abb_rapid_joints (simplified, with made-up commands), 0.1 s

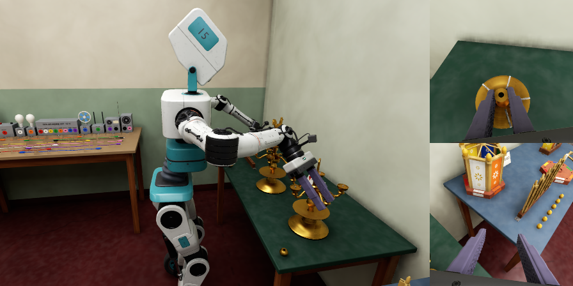R joints 117 79 -121 121 48 -88 -84, 474 -507 295, 43 -56 -71, -79 -61 0, 59. L joints 82 47 -123 56 54 -23 -107, 687 533 89, 65 28 -71, 40 -92 0, 23. Torso joints 378. Base. Camera 19 -1139 741, 13 93 -34, 99 -13 2
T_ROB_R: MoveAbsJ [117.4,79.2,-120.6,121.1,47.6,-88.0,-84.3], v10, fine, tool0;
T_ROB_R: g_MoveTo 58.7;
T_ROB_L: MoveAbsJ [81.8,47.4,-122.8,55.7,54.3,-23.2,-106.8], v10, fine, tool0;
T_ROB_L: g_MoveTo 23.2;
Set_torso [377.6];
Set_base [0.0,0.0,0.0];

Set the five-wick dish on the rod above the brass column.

T_ROB_R: MoveAbsJ [117.5,79.6,-120.5,121.3,47.5,-87.9,-84.5], v400, fine, tool0;
T_ROB_L: MoveAbsJ [81.8,47.1,-122.7,55.5,54.2,-23.5,-106.6], v500, fine, tool0;
T_ROB_L: g_MoveTo 0.0;
Set_base [-3.0,-0.1,-5.2];
